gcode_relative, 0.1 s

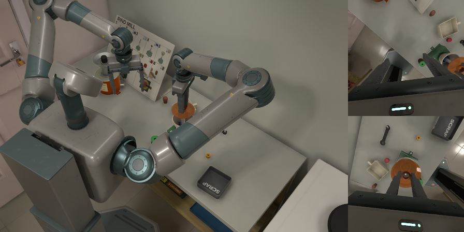R 493 -143 219, 0 0 -100, -99 -11 0, 32. L 423 97 270, 0 1 -100, 63 -77 0, 111. Base. Camera -386 -627 1217, 59 36 -72, 51 -86 0

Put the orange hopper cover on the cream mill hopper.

T1 G91 G1 X0.4 Y-0.7 Z-9.3 A0.0 B0.0 C0.0 S29.0
